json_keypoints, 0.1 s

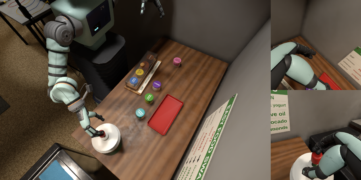R 443 -478 220, 52 28 -80, 53 -85 4, 40, tips 12 13 104, 17 66 105, 6 66 104. L 430 -28 453, 57 -65 -51, -57 -76 32, 81, tips 13 10 103, 18 -89 104, 3 -89 105. Camera 667 -538 778, -29 43 -86, 86 51 -4
{"right": {"points": [380.4, -512.1, 316.1, 427.4, -452.3, 218.5, 459.1, -503.5, 221.0], "thumb": [12.4, 13.2, 104.4], "index": [17.4, 65.7, 105.3], "middle": [6.2, 66.4, 103.7]}, "left": {"points": [361.9, 49.8, 513.7, 401.6, -65.8, 468.9, 459.1, 10.2, 436.8], "thumb": [12.7, 10.3, 103.3], "index": [17.8, -89.0, 104.3], "middle": [3.4, -89.5, 105.3]}}

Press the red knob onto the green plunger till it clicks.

{"right": {"points": [383.1, -512.3, 301.7, 428.7, -451.4, 204.2, 460.4, -502.6, 205.6], "thumb": [12.2, 13.4, 104.4], "index": [17.5, 66.0, 105.3], "middle": [3.8, 65.9, 105.3]}, "left": {"points": [363.2, 49.0, 513.3, 402.9, -66.5, 468.3, 460.3, 9.6, 436.2]}}
